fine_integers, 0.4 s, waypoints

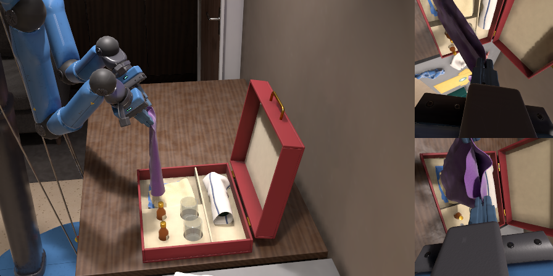R 407 -323 350, 55 30 -78, 82 -1 57, 2. L 409 -215 349, 50 -47 -73, 82 -1 57, 2. Base. Camera 347 -1741 1172, 15 83 -53, 99 -16 1
40679,-32347,35035,18771,20489,9290,207,40859,-21478,34943,18237,15368,1104,242,0,0,0

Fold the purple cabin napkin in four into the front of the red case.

40733,-32182,35084,18771,20474,9261,0,40870,-21328,34996,18244,15349,1078,566,2,5,-3
